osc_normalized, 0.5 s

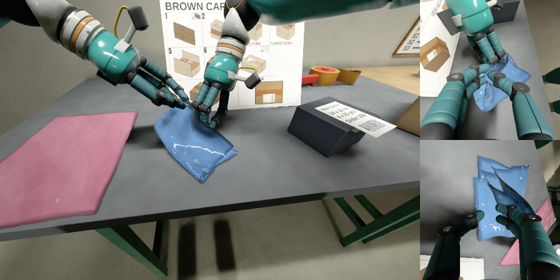R 480 -41 34, -33 33 -88, -62 63 47, 19, tips 0 -19 145, 12 17 146, -12 18 146. L 477 20 100, 0 -74 -67, -100 0 0, 0, tips 0 4 146, 12 -8 147, -12 -7 147. Base. Head -7 40. Camera 192 -10 235, 76 -9 -65, -12 -99 0

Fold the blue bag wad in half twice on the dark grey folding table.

[-0.001, 0.007, -0.064, 0.000, 0.000, 0.000, 0.68, 0.000, 0.000, 0.000, 0.000, 0.000, 0.000, 0.000, 0.000, 0.000, 0.000, 0.000, 0.000, 0.000, 0.000, 0.000, 1.00, 0.000, 0.000, 0.000, 0.000, 0.000, 0.000, 0.000, 0.000, 0.000, 0.000, 0.000, 0.000, 0.000, 0.000]
